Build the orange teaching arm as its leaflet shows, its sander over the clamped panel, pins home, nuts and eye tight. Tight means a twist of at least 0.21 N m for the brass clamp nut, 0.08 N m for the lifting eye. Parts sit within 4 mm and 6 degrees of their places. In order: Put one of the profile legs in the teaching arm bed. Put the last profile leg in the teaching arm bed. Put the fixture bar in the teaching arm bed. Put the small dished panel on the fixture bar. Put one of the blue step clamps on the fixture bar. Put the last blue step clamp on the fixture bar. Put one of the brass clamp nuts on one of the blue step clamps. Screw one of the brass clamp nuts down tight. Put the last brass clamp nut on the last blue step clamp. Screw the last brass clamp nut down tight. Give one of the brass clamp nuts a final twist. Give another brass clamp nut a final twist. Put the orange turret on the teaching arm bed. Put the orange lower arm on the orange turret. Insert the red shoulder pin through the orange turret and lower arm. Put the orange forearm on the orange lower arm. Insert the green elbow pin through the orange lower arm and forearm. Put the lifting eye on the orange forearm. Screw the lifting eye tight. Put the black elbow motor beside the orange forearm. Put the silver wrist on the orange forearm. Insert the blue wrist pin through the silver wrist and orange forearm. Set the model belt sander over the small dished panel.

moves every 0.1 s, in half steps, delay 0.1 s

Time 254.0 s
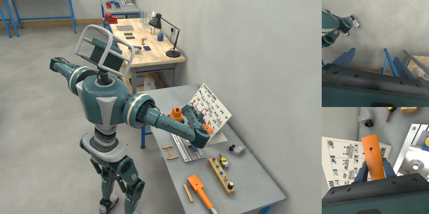C538 R581760525561577519442559444040e557701441 L404764594500600500485500599110e335683580

R445478544550548500500e494538544
R448474547551546501500
R450476549552544500500
R452476551552544500500
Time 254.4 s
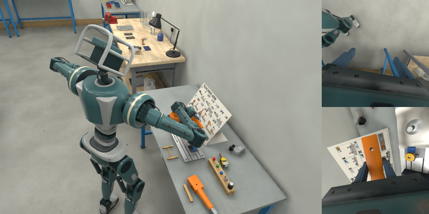C538 R570755534569570522431571490040e555710450 L404764594500600500485500599110e335683580

R452476554554542502500
R457474557555540500500
R460476557557540502500
R463476560558538503500
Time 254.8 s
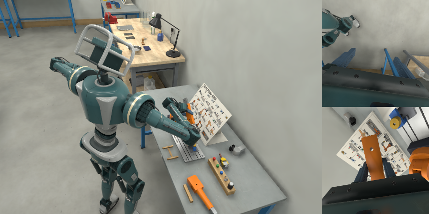C538 R560750545576561524435566538040e550721463 L404764594500600500485500599110e335683580

R464476561558536503500
R464478561559534502500e457534565
R464478564559532502500e456528564
R463480565559530502500e451526562
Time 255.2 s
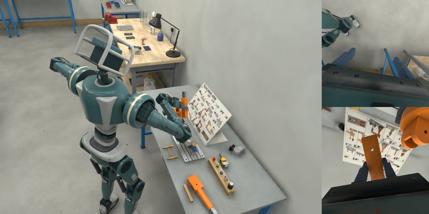C538 R553746558582552526450539577040e541730477 L404764594500600500485500599110e335683580

R461484567552526503500e447522564
R460490568544520503500e447516561
R470502553528510501500e460508546
R479512533
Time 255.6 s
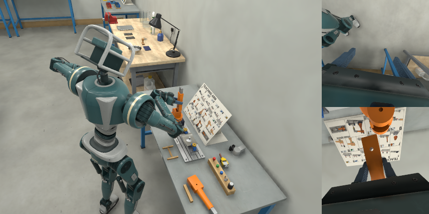C538 R545743572586543527467506594040e530735490 L404764594500600500485500599110e335683580

R491510514503500500500
hold
hold
hold
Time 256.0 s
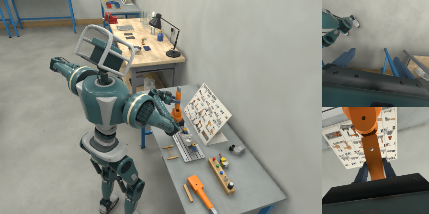C538 R543745576586542528469500595040e527735494 L404764594500600500485500599110e335683580

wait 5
R499498499
hold
hold
hold
R501500499
R504502499501502499500
R506506500
R501508501
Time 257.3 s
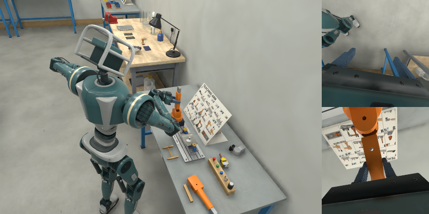C538 R543746576587541528469500595040e527736493 L404764594500600500485500599110e335683580

R500510500
R499510499
R499510499
R500508500
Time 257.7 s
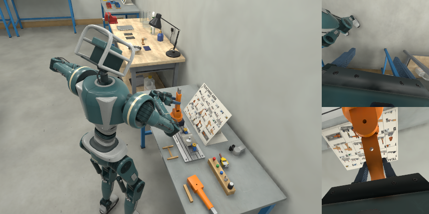C538 R544748576587541528470500595040e526736493 L404764594500600500485500599110e335683580

R500508500
R500508500
R500510500
R500510500
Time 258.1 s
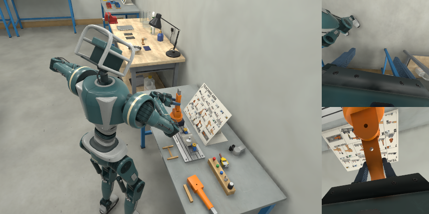C538 R544750576587541528470500595040e526737492 L404764594500600500485500599110e335683580

R500510500
R500508500
R499508499
R499510499
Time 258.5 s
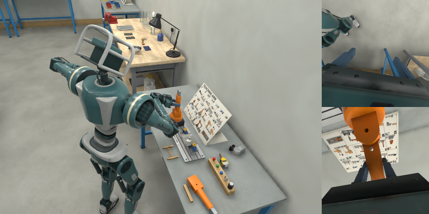C538 R544752576587541528470500595040e525737492 L404764594500600500485500599110e335683580

R500510500
R500510500
R500508500
R499510499
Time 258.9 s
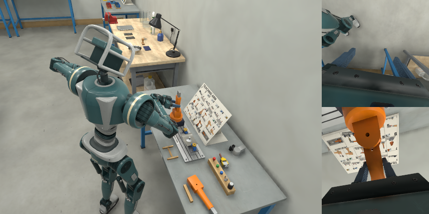C538 R544755576587541528470500595040e525738492 L404764594500600500485500599110e335683580

R499508499
R500510500
R500508500
R500510500
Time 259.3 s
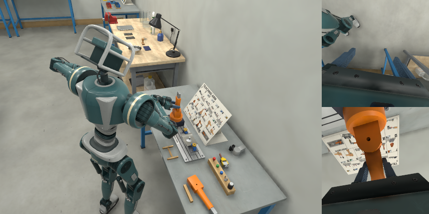C538 R544757576587541528470500595040e524739491 L404764594500600500485500599110e335683580

R500510500
R499510499
R499508499
R500508500
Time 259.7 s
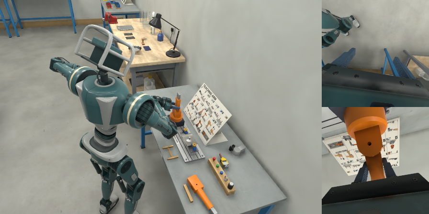C538 R544760576587541528470500595040e523739491 L404764594500600500485500599110e335683580

R500508500
R500510500
R500508500
hold
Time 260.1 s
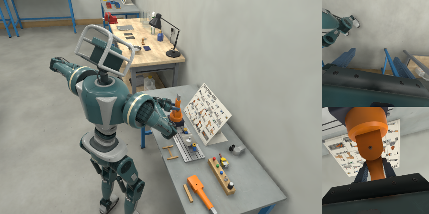C538 R544762576587541528470500595040e523740491 L404764594500600500485500599110e335683580

hold
R500498500
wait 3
R500500500500500500514
R499502499500500500510
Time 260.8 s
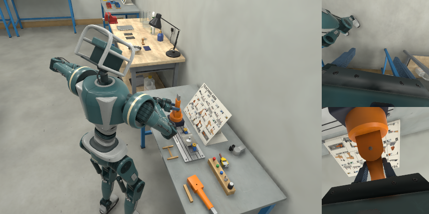C538 R544762576587541528470500595040e523740491 L404764594500600500485500599110e335683580

R486496494
R468488489
R452478484
R445474480
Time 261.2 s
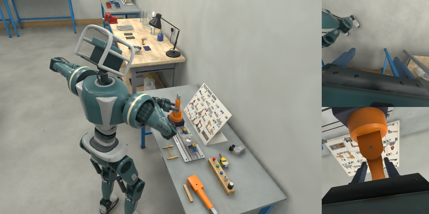C538 R541761575587541528470500595050e522740490 L404764594500600500485500599110e335683580

R453474470
R474480458503502503500e492516474
R526494443510508513500e507518444
R571510433516514526491
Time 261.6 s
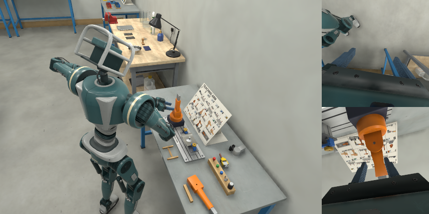C538 R532756569586542528470499595050e519743488 L404764594500600500485500599110e335683580

R601518429523522539500
R605522431527526546500
R607524430530532549500e528494422
R603526428528534548500e525492430
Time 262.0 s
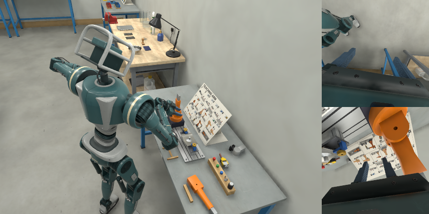C538 R550759555577559524487478597041e525745471 L404764594500600500485500599110e335683580

R600526422524538546500e519492438
R593526415520538547500e512492445
R585524409518542546500e509490451
R579524400516544546500
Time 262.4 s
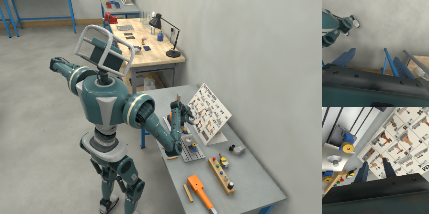C538 R570764539559579518522463590041e529743458 L404764594500600500485500599110e335683580

R571526395511546544500
R564526390509548544500
R556524384506550541500
R550524381503550541500
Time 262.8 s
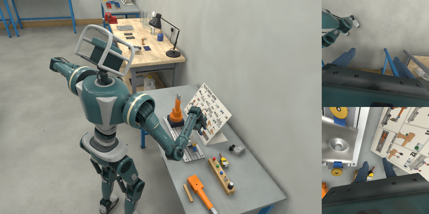C538 R585770517535593510561469572041e530741450 L404764594500600500485500599110e335683580

R544526381499550540500
R542528384496548537500
R537530394495540530500e522478482
R532534412494528520500
